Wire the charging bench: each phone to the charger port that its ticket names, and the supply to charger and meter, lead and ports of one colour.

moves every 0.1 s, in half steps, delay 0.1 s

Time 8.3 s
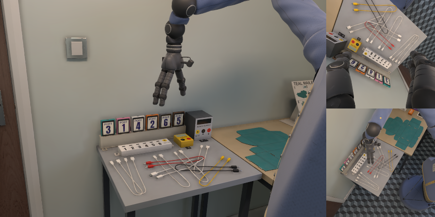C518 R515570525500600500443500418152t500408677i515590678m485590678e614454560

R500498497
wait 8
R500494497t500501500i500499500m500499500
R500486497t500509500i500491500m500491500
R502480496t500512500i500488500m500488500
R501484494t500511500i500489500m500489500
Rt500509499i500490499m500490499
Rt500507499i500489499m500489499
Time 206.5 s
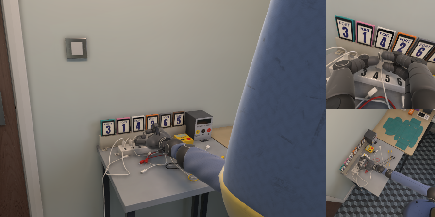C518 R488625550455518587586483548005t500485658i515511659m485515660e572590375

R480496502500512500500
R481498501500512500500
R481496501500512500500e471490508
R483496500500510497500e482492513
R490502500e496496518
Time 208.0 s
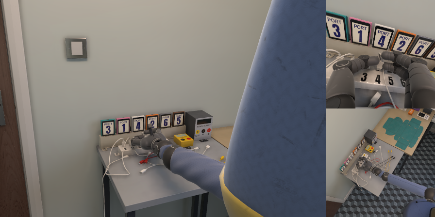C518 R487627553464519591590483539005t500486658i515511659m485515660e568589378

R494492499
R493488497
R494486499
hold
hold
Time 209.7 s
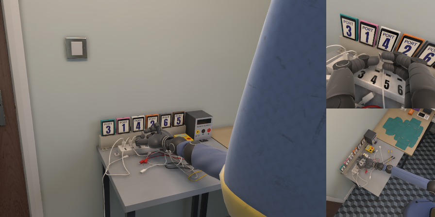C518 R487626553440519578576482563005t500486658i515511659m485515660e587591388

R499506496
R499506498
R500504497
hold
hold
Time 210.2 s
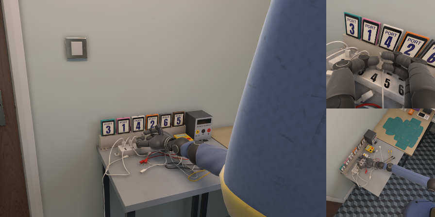C518 R487628553438519576574482565004t500486659i515511659m485514659e588590390

hold
R500500497500494500500
R502502499500482500500
hold
R503504498500504500500
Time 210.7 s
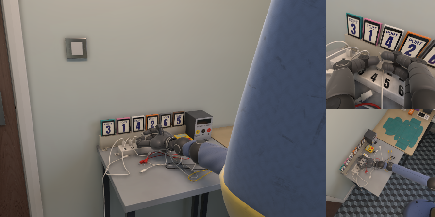C518 R487628553433518572569482570004t500485659i515510659m485513659e592590394

R498502494500520500500
R495504493500530500500
R497504495500522500500
R499504496500504500500
R503504498500492500500
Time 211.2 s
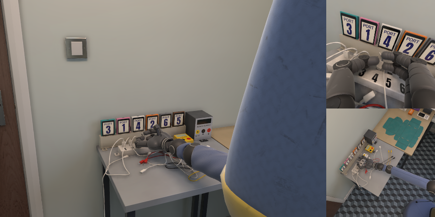C518 R487628553444518580579482559004t500486658i515511659m485514659e584590387

R504504499
hold
hold
hold
R499496496
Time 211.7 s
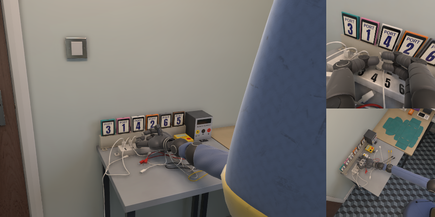C518 R487628553440518578576482562004t500486658i515511659m485514659e585590388

R500490497
R500486497
R500484497502500499500
Rt500510494i500495497m500491497
hold
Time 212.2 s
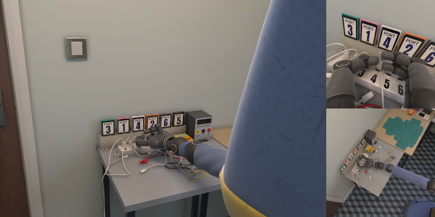C518 R487626553441519578576481562004t500486659i515510659m485514659e586591387

hold
hold
hold
R500496497501490502500
R502496496500480503500
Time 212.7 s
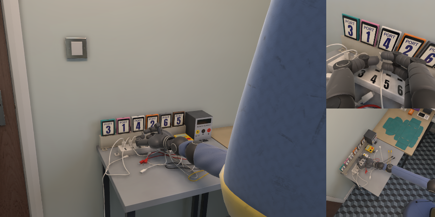C518 R486626553439518577575482564003t500485659i515509659m485513659e587591388

R506496498500476503500
R503494498500474503500
R503494498501474502500
R503494498501474502500
R502494496500474503500
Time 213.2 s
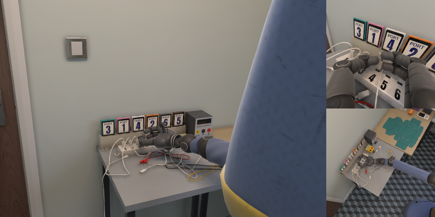C518 R487626552424517562560483578003t500485660i515509659m485513659e598588400

R503496498498476501500
R503500498500484500500
R500502497500492500500
R497504495
R500506497
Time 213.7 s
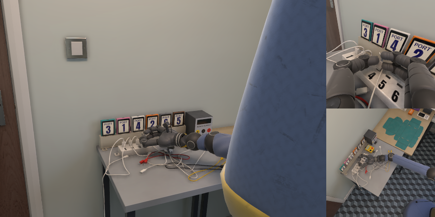C518 R487627552417517553551484585003t500485660i515509658m485513659e602585408

hold
hold
hold
R500498497500498500500t500513491i500494497m500489496
R502500499500488500500t500519486i500489494m500484492
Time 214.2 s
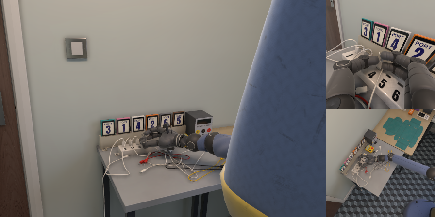C518 R487628552416517552550484585003t500485660i515508658m485513659e602585409

R502502499500480500500t500521485i500488493m500482491
R502502499500494500500t500522484i500488493
R499502496499514498500i500488493m500482492
R497502492499526498500m500482492
R497502492500528500500
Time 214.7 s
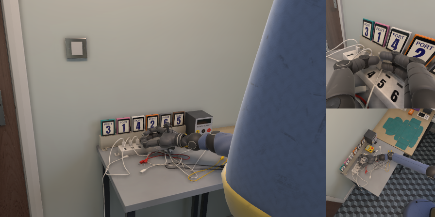C518 R487628552417517554551484584001t500486661i515506658m485513659e601586408

R499504496500514500500
R500504497500496500500
R502504499500492500500t500523483i500488492m500480490
hold
hold
